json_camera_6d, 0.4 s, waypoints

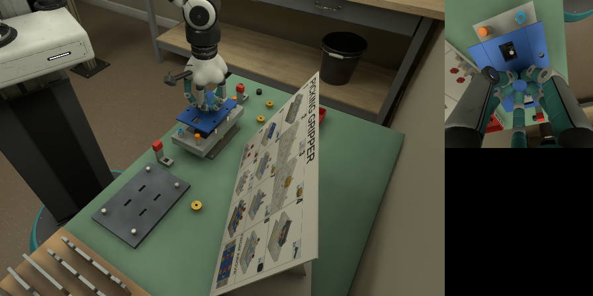R -39 -114 809, 1 69 73, 27 -70 66, 17, tips 0 -17 147, 17 -6 147, 10 14 146, -9 13 147, -15 -5 146. Base. Camera 636, -2 -68 -73
{"arm": {"position": [-0.039, -0.114, 0.809], "rotation": [-0.962, -0.192, 0.193, 0.272, -0.703, 0.658], "gripper": 0.017, "thumb": [0.000, -0.017, 0.147], "index": [0.017, -0.006, 0.147], "middle": [0.010, 0.014, 0.146], "ring": [-0.009, 0.013, 0.147], "little": [-0.015, -0.005, 0.146]}, "base": [0.000, 0.000, 0.000]}

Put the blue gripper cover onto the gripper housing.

{"arm": {"position": [-0.037, -0.118, 0.815], "rotation": [-0.962, -0.191, 0.194, 0.272, -0.706, 0.654], "gripper": 0.003, "thumb": [0.000, 0.000, 0.137], "index": [-0.006, 0.002, 0.132], "middle": [-0.002, -0.006, 0.132], "ring": [0.005, -0.006, 0.132], "little": [0.006, 0.000, 0.132]}, "base": [0.000, 0.000, 0.000]}
